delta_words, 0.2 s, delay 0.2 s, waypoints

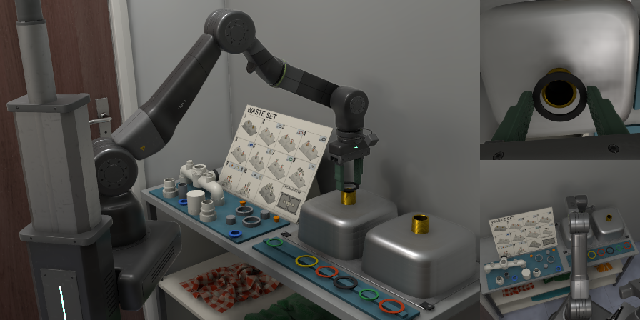R 266 615 1552, 0 100 0, -81 0 -58, 56. Base. Camera 781, -2 33 95, 100 5 0

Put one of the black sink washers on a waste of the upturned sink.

R down 7 away 2 tipaway 0 close 8 B500500500
